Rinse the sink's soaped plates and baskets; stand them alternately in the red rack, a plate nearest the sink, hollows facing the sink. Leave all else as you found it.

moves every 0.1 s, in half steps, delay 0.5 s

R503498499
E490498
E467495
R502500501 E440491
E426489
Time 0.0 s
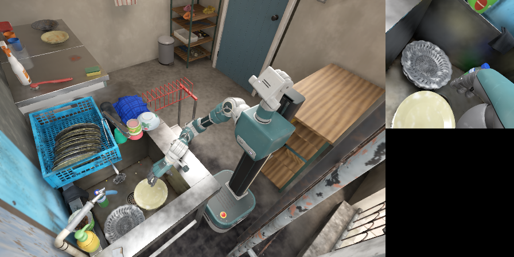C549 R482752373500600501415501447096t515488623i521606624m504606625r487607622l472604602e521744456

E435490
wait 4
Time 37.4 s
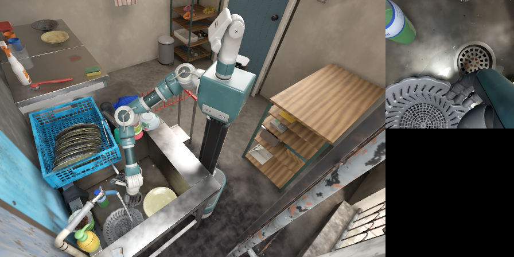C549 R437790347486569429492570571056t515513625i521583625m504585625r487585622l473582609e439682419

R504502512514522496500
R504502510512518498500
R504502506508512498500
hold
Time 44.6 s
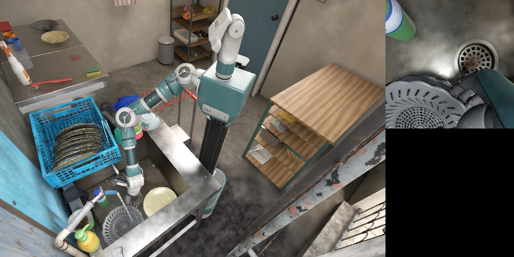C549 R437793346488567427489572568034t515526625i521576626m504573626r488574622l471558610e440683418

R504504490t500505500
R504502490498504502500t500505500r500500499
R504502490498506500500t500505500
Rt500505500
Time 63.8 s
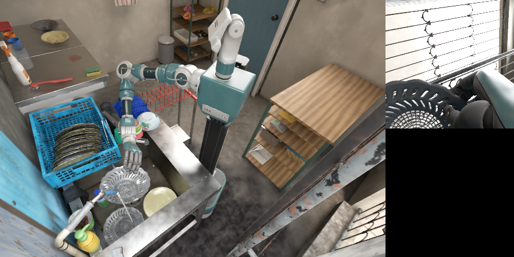C549 R451706357490536407556425465000t517556620i521567624m504566624r488563621l472566609e431661478

hold
R504498500
hold
hold
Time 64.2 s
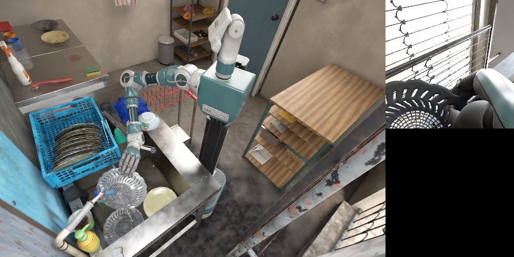C549 R448706353476528407538414465000t517556620i521567624m504566624r488563621l472566609e434672476

R504498500
hold
R504496500
hold
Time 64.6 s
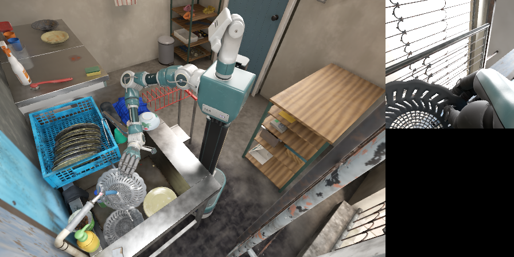C549 R448706353475528407537414465000t517556620i521567624m504566624r488563621l472566609e435673476

R504498500
hold
R502500500498500498500
R502502500496504494500
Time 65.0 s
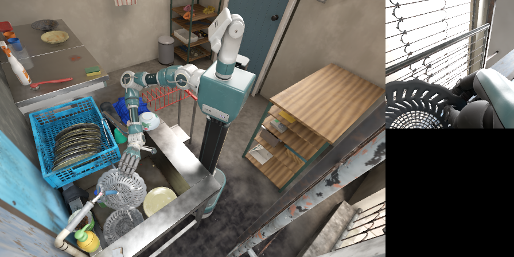C549 R448706353475528407537414465000t517556620i521567624m504566624r488563621l472566609e435673476

R506504500492508490500
R512504498490512486500
R518504496490510486500
R526502495494506490500
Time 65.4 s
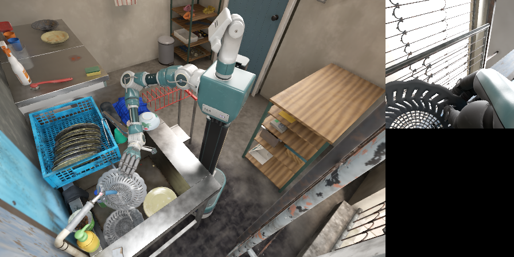C549 R449706352475527407537414465000t517556620i521567624m504566624r488563621l472566609e435674476

R528500497498504496500
R522498497
hold
R500498502
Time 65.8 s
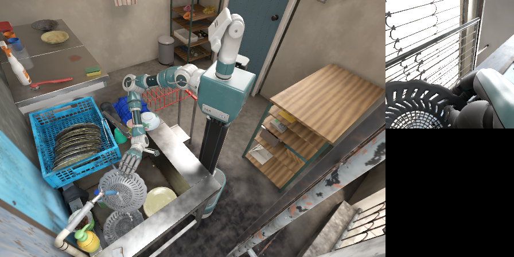C549 R449706352472524407528409468000t517556620i521567624m504566624r488563621l472566609e437678475

R488498504
R478498505
R472498505
R472500505
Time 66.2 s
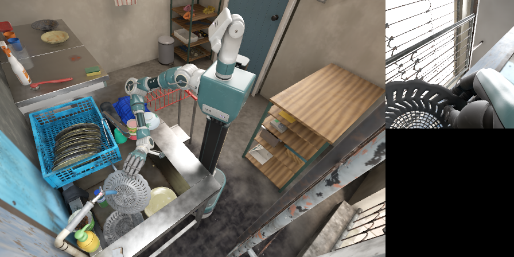C549 R454707351470523407524408469000t517556620i521567624m504566624r488563621l472566609e439683474

R476498505
R480498505
R488498504
hold
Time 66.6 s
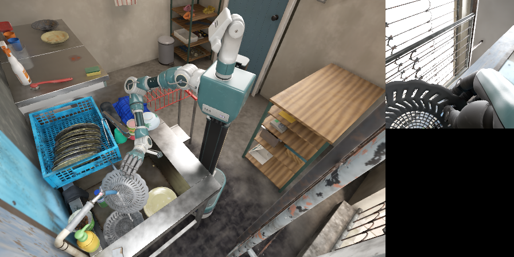C549 R450707352470524407524408469000t517556620i521567624m504566624r488563621l472566609e438681474

R506498500
R514498500
R524498505500498502500
R539492521500492506500
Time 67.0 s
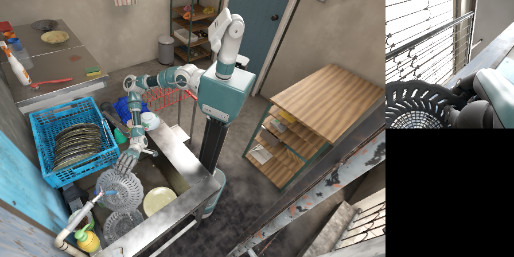C549 R445707353470524407524408469000t517556620i521567624m504566624r488563621l472566609e437679475

R555484543502484510500
R570476572502474516500e479426533
R579474596503466522500e475400537
R577476610503462526500
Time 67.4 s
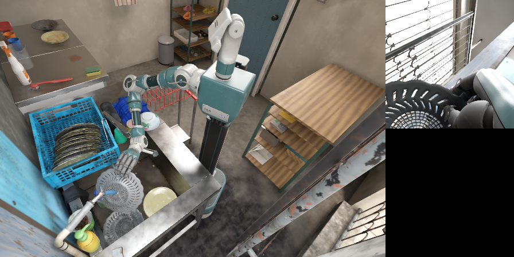C549 R446706353470524407524408469000t517556620i521567624m504566624r488563621l472566609e437679475

R575480618503462526500
R567484624503462526500
R561490628503462524500
R554494631503464524500
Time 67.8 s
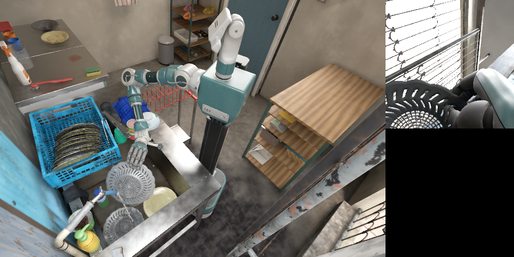C549 R458703363481523404536411472000t517556620i521567624m504566624r488563621l472566609e435671480

R546498633503464522500
R540500635503464522500
R536502637503466520500
R532502639502468518500
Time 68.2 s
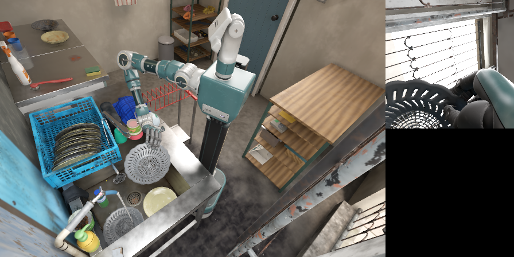C549 R473699388502524403558420482000t517556620i521567624m504566624r488563621l472566609e432648486

R530500639504468518500
R526500639504468518500
R522500639506470516500
R520500642506470516500
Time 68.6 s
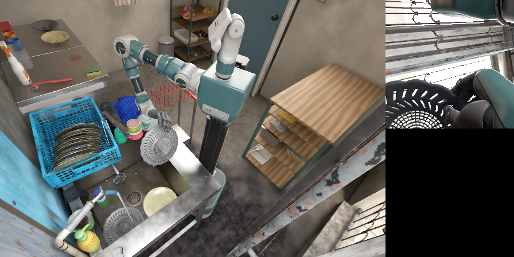C549 R483699416522527406572431496000t517556619i521567624m504566624r488563621l472566609e432628485

R520498642506470516500
R518498642508470516500
R516498642510472514500
R516498642510470514500
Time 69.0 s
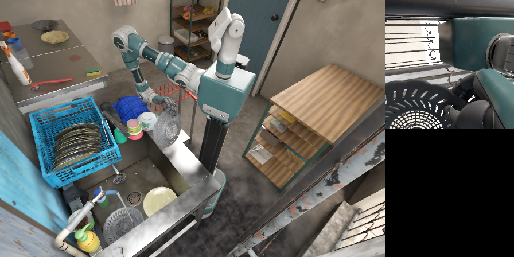C549 R489699445537534414579440511000t517556619i521567624m504566624r488563621l472566609e432617481

R516498642510470512500
R514498640512470512500
R512498640512470512500
R512498642514468512500
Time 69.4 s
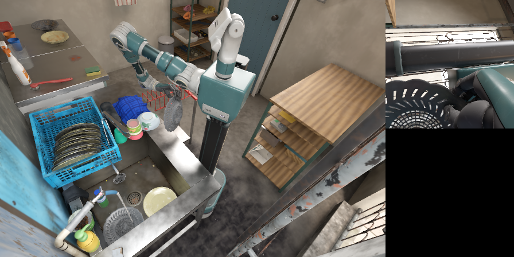C549 R494698474549543424582448524000t517556619i521567624m504566624r488563621l472566609e432613478

R512500642514466510500
R512500640516466508500
R510502640516464508500
R510502640516464508500
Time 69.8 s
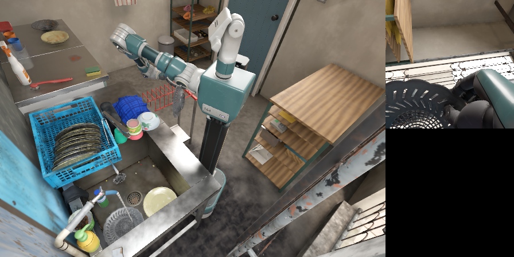C549 R497698504559552439580452537000t517556619i521567624m504566624r488563621l472566609e432615478

R508504640516462506500
R508504640516460504500
R506506638516458504500
R504506638516458502500
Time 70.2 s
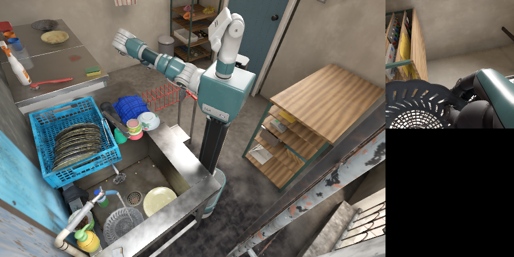C549 R499698530567560456574453548000t517556619i521567624m504566624r488563621l472566609e431622481

R504508636516456502500
R503510630514456500500
R501510614512460500500
R500508584510470500500
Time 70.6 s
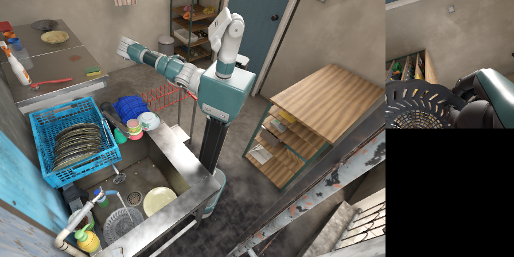C549 R501699563573566483560449562000t517556620i521567624m504566624r488563621l472566609e432632487

R499504552506480500500
R501500522504488500500
hold
hold
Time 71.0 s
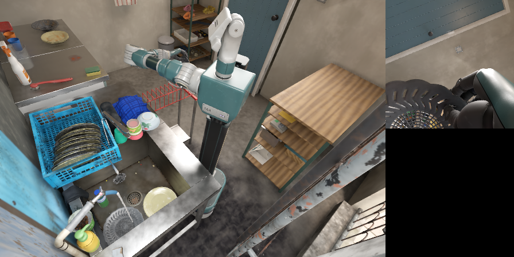C549 R502700592574566511540443572000t517556620i521567624m504566624r488563621l472566609e436645494

hold
hold
hold
R500500496
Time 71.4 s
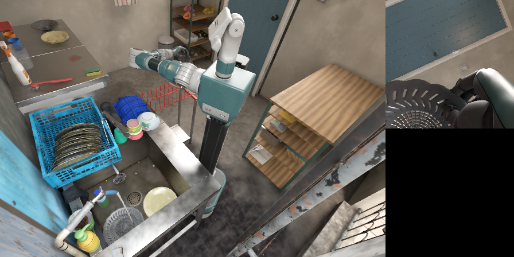C549 R502701602572565522531440574000t517556620i521567624m504566624r488563621l472566609e440651498

R498500494
hold
hold
hold
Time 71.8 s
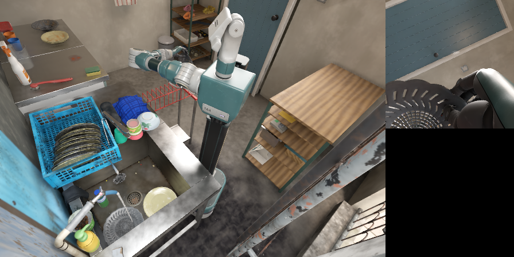C549 R502701602572565523531440574000t517556620i521567624m504566624r488563621l472566609e440651498

R504506498
R504514498500500502500
R506530496498500502500
R504540496498500504500
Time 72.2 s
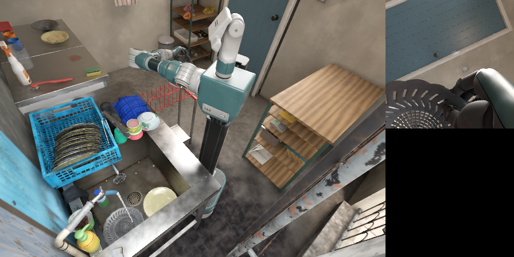C549 R502701602572565523531440574000t517556620i521567624m504566624r488563621l472566609e440651498

R504546494
R502548494500500504500
R502550494500500504500
R502552494500500506500
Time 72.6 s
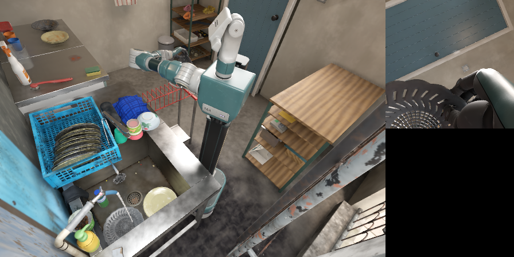C549 R502704602572566523531441574000t517556620i521567624m504566624r488563621l472566609e440652498

R502554494500500508500
R502550494498498508500
R500538494
R500524494500500504500
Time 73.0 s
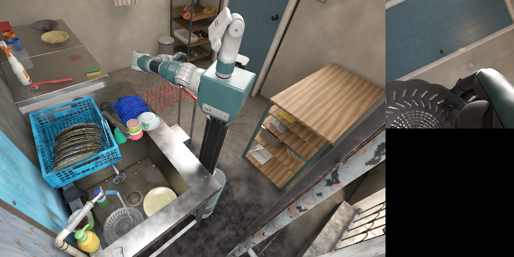C549 R503714601570568522533442575000t517556620i521567624m504566624r488563621l472566609e442657499

R500512496
R502502496
hold
hold
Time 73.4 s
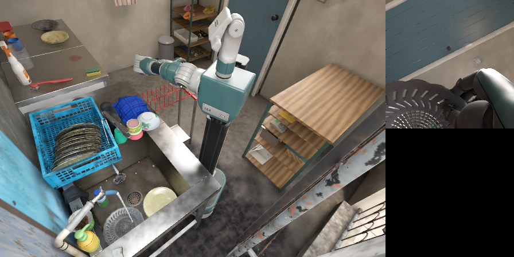C549 R503725601566572522535445575000t517556620i521567624m504566624r488563621l472566609e445662501

hold
hold
hold
R500496496
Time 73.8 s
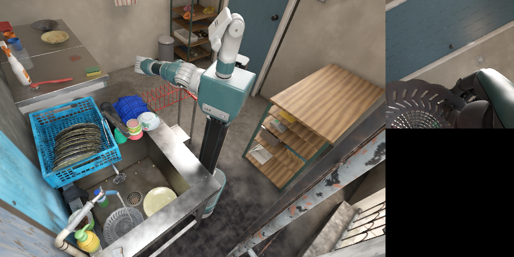C549 R503728601566572522536445575000t517556620i521567624m504566624r488563621l472566609e446663501

hold
hold
hold
R502506498
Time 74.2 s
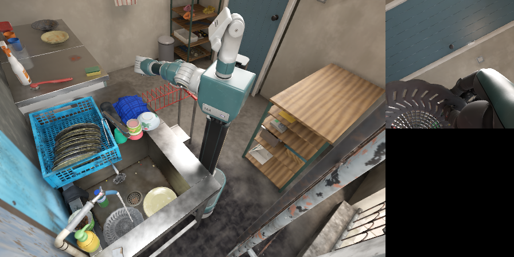C549 R503727601566572522536445575000t517556620i521567624m504566624r488563621l472566609e446663501

R502516496
R504526496498500500500
R502532496498500502500
R504534496
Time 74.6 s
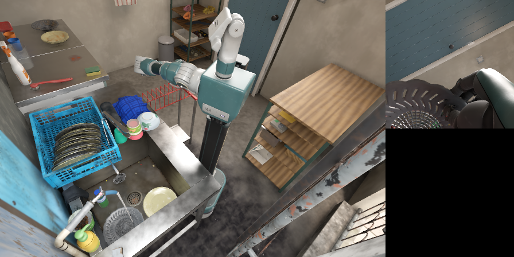C549 R502727601566572522536445575000t517556620i521567624m504566624r488563621l472566609e446663501

R502534496498500502500
R502528496496500500500
R500520498
R498514500498500498500
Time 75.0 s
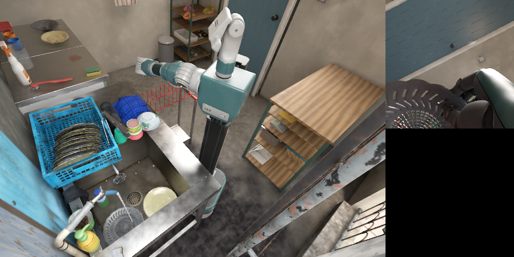C549 R503730600566572521536445575000t517556620i521567624m504566624r488563621l472566609e447665501

R498510500498500498500
hold
hold
hold
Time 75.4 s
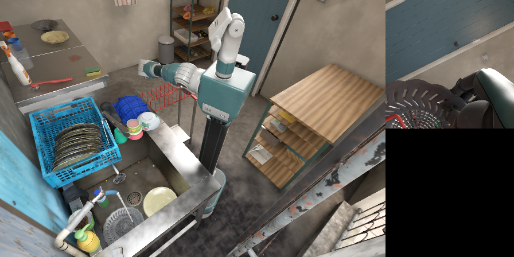C549 R503738600565573519537447577000t517556620i521567624m504566624r488563621l472566609e450669503

Rt500506497i499491498m500497499r500499500l500501500
Rt500501500i500499500m500499500r500499500l500501500
Rt500499500i500501500m500501500r500501500
Rt500498500i500501500m500502500r500502500l500502500
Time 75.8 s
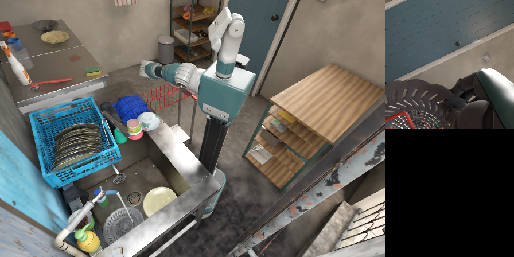C549 R503740601566573518536448577000t517556620i521567624m504566624r488563621l472566609e452671503

Rt500498500i500501500m500502500r500503500l500502500
Rt500497500i500502500m500503500r500503500l500503500
Rt499482503i500509500m500508500r500508500l500507500
Rt499469504i500515500m500513500r500513500l500512500
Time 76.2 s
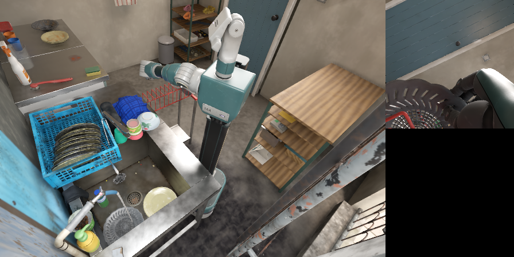C549 R503740601566573519536448577000t517555620i521569625m504567625r488563621l472566609e452671503

Rt499467503i500517500m500515500r500514501l500514500
Rt499476501i500510500m500509500r500510500l500508500
Rt499487500i500503500m500503500r500504500
Ri500498500m500498500r499500500
